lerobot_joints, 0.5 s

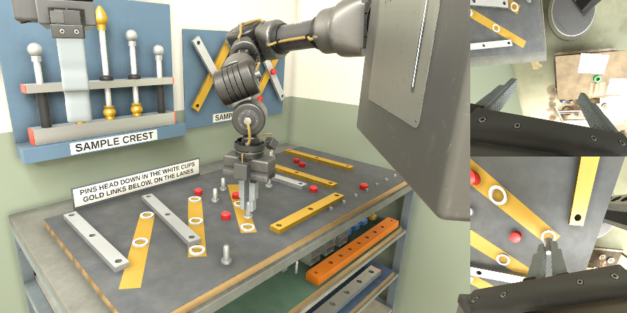R joints 85 44 -116 136 -72 -23 109, 332 -284 83, 0 0 -100, -94 34 0, 11. L joints 139 9 -130 108 -47 38 -142, 483 108 377, 0 0 -100, -54 84 0, 110. Torso joints 874. Camera 264 456 433, 13 -95 -30, -99 -14 1
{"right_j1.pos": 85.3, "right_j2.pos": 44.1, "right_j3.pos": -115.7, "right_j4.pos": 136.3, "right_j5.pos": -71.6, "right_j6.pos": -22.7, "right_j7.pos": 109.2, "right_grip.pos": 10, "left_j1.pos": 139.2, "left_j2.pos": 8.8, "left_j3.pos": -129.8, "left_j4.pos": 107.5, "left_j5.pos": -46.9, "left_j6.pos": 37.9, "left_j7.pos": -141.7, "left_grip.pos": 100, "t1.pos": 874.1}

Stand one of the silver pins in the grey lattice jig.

{"right_j1.pos": 81.5, "right_j2.pos": 43.9, "right_j3.pos": -115.9, "right_j4.pos": 133.0, "right_j5.pos": -69.9, "right_j6.pos": -25.7, "right_j7.pos": 106.0, "right_grip.pos": 0, "left_j1.pos": 139.2, "left_j2.pos": 8.9, "left_j3.pos": -129.8, "left_j4.pos": 107.6, "left_j5.pos": -46.9, "left_j6.pos": 37.8, "left_j7.pos": -141.7, "left_grip.pos": 100, "t1.pos": 874.1}
